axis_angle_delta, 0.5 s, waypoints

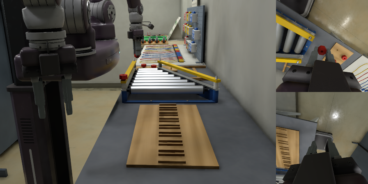R 101 -443 148, 0 0 -100, -92 -40 0, 40. L 177 500 123, 1 1 -100, -36 93 1, 29. Base. Camera 315 -929 325, -9 95 -28, 100 9 -3

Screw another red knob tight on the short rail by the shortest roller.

right position: 0.0 -0.1 0.0; rotation: 0.93 -0.38 0.04 0.1
left position: -1.0 -5.3 3.3; rotation: -0.02 -0.01 1.00 27.3; gripper: 0.0
base: 0.0 0.0 0.0
